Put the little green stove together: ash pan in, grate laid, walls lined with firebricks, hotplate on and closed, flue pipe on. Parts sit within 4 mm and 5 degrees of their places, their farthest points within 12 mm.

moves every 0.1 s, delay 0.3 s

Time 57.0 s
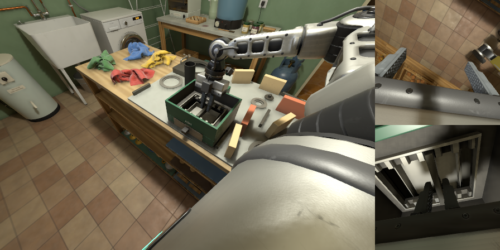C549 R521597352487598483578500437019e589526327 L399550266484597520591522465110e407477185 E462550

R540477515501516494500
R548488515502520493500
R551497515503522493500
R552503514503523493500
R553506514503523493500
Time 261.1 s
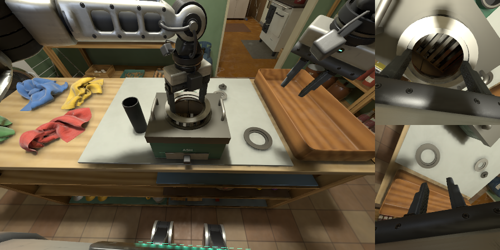C549 R567551319501597526427484566034e623515264 L503574330500600501588499548091e435514308 E503550

L499507500
L500503500
hold
hold
L501499499
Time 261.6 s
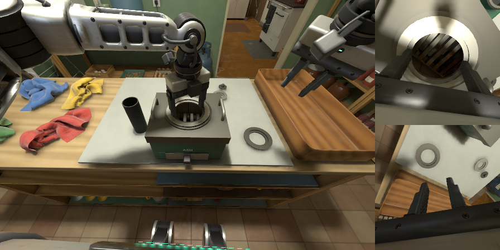C549 R567551319501597526427484566034e623515264 L503580331500600499588500548091e435517308 E503550

L501499498500500500490
L501499498500500500490
L500500499
hold
hold
hold
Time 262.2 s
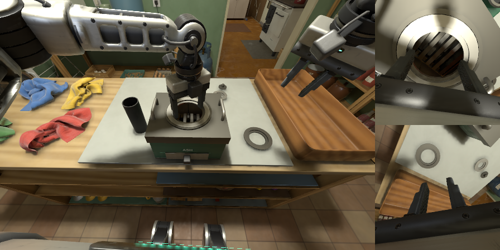C549 R567551319501597526427484566034e623515264 L504580330500600500588500548081e435517308 E503550

L499492500
L498482500
L489475499501499500500
R500499500499500500512 L478473499503498500500
R503495504496504501500 L467473498504497499500
R506492508493508502500 L460474497505497500500
R508494511491511502500 L456476497506497500500e459486479
